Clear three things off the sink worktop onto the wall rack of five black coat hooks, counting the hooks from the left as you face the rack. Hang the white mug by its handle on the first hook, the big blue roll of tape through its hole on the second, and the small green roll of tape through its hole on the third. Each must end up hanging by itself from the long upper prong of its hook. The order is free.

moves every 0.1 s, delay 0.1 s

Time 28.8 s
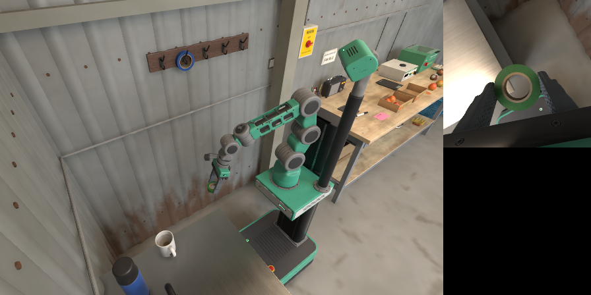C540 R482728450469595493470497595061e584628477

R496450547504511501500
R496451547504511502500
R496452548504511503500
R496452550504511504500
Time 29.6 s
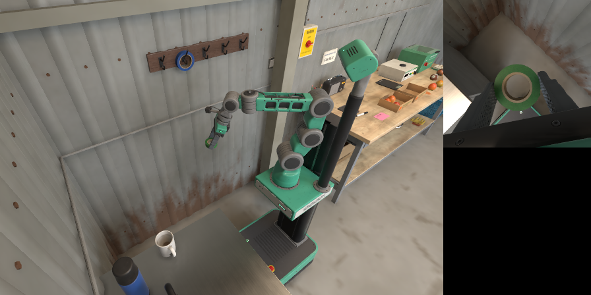C540 R480688489462592511501489599061e598628475

R502455553504513508500
R503454554504513509500
R503455555504514509500
R504455555505514510500
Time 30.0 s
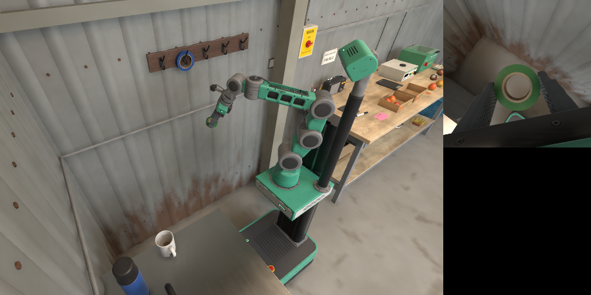C540 R481670510454586522520486597061e600628472

R505455556506514510500
R506456556506514511500
R506456556507514511500
R505456556507514512500
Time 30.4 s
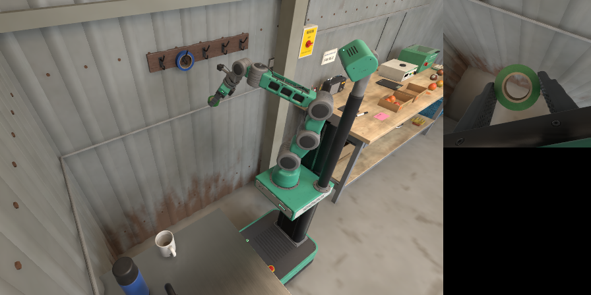C540 R483652532448577537540484590061e598628469

R505455556507514512500
R504455557507514513500
R502455557508514513500
R500456558508513513500
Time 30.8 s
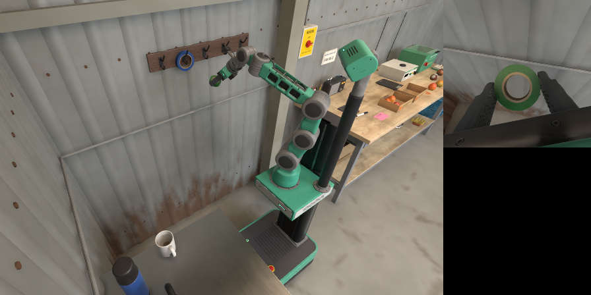C540 R486633554445565553559485579061e593627468

R499457558508513514500
R497459559507512515500
R496459559507512515500
R494463559507510515500
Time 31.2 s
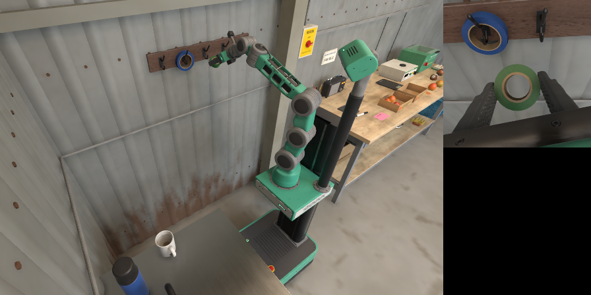C540 R485616577445549568574491567061e583625472

R491466558507509514500
R489474551506507511500
R488481541504505508500
R489489529
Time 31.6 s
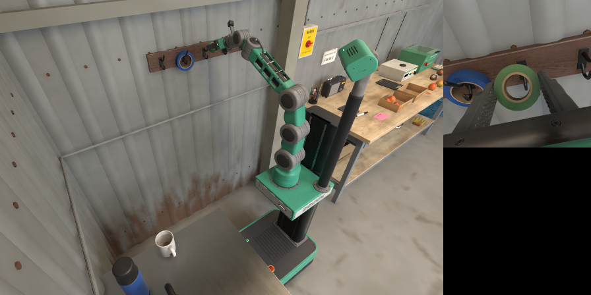C540 R482604598446535577582499558061e573626483

R492494517
R496497508
hold
hold
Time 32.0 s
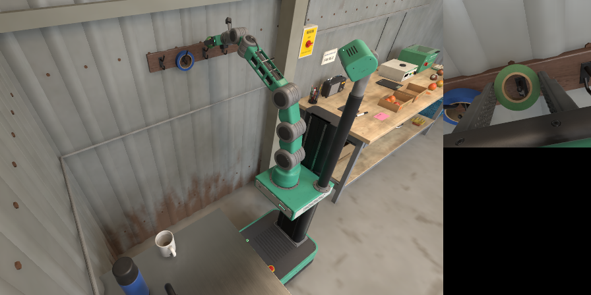C540 R479602605447532578583500556061e567627490

hold
R497505503
R495510506
R493517510
R492520512
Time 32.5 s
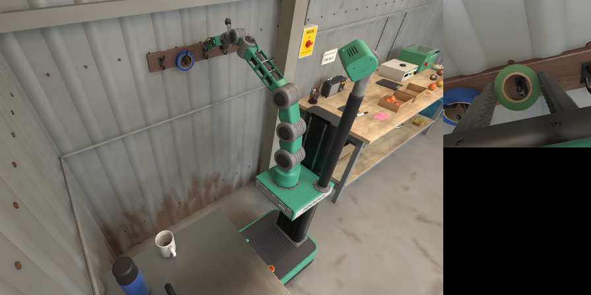C540 R478603606447532578583500556061e566627491

R493520512501500501500
R493520510
R495519507502500501500
R496517505502500502500
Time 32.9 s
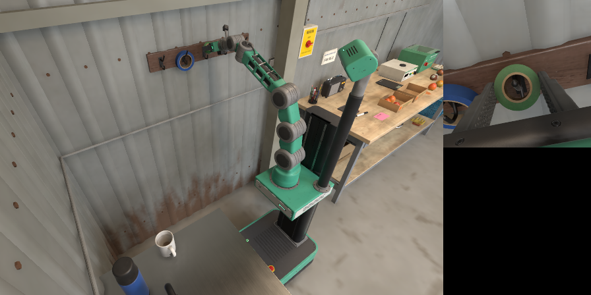C540 R475612611446531578583500556061e566628492

R498512503
R499507502501500501523
R499504501
hold
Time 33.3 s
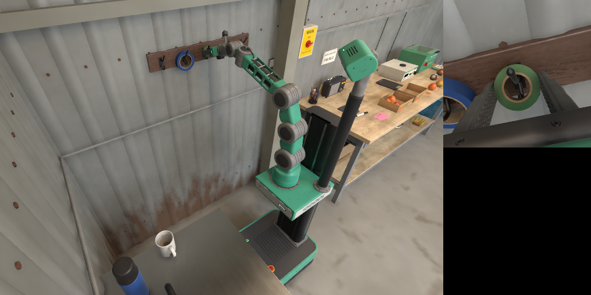C540 R474617612446529579583501556061e567628490

hold
hold
hold
hold
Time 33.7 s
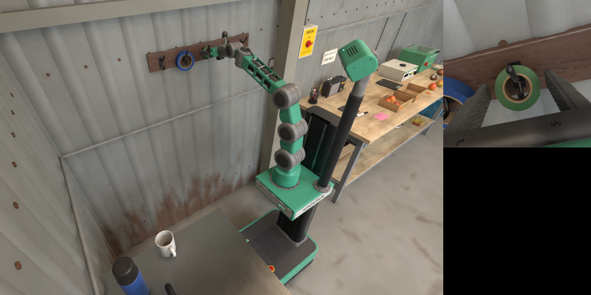C540 R474617612446528579583501556083e567628490

hold
R504498494
R509496487500500499500
R514495476500499498500
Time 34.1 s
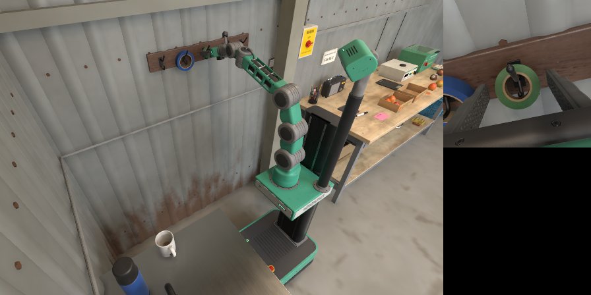C540 R475617611446528579583501556084e567628490

R516497465500498496526
R514503452499494493500
R509510443497491489500
R501518438496487485500
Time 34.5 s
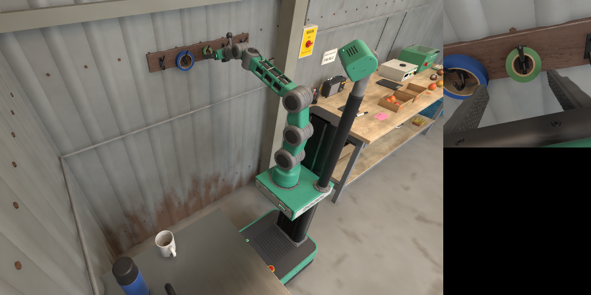C540 R481617595444532576579495561091e576626479

R495524435496484482500
R492528433496482482500
R491530433496481482500
R488532434496480483500
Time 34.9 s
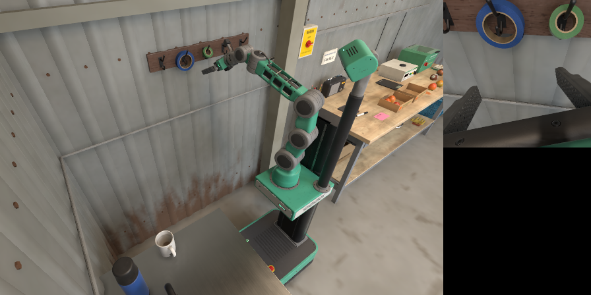C540 R479627569438549561561481577110e586626470

R485532435496480484500
R483534436496479484500
R482535436496478485500
R480536437495478485500
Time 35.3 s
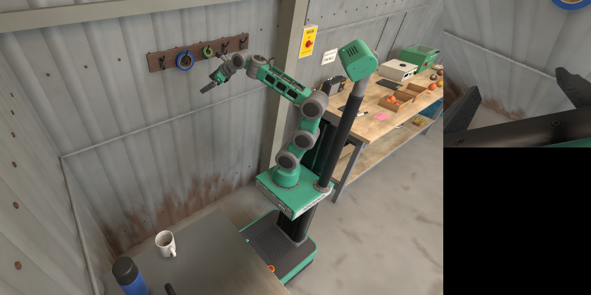C540 R473640543437565541533474591110e591626469

R479535438495479486500
R478535439496479487500
R478535439497478488500
R479536439497478488500
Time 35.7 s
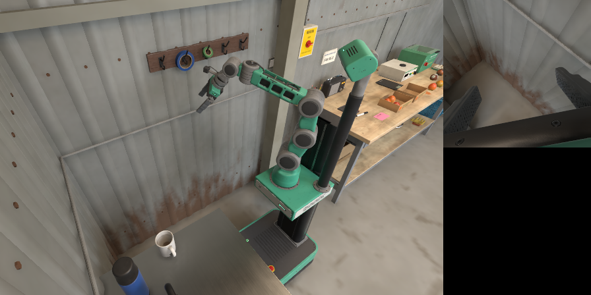C540 R465654518441579520500476597110e589626472

R479535440497478489500
R478535440497478490500
R479536439497478490500
R480537440497478491500
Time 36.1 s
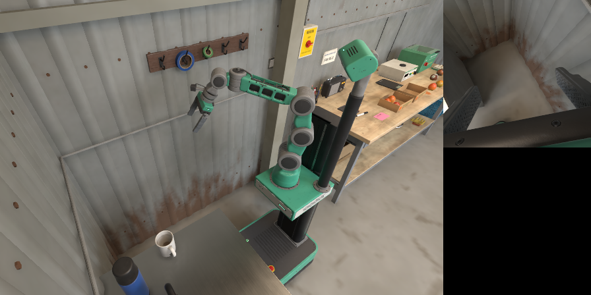C540 R456668494451587501468481593110e580626475

R481537440497479492500
R482536441496479493500
R483536441496479494500
R483537441496479494500
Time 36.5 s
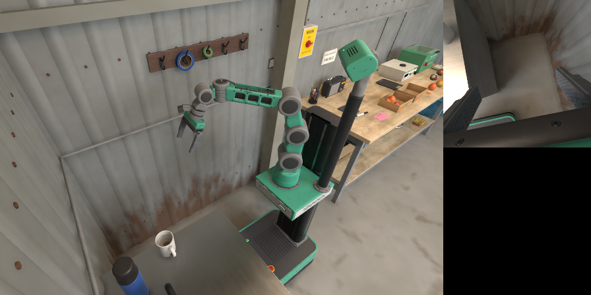C540 R449682469463592485441489580110e567627477

R484537441497480495500
R485539441496480496500
R485539442496481497500
R486539443495481498500
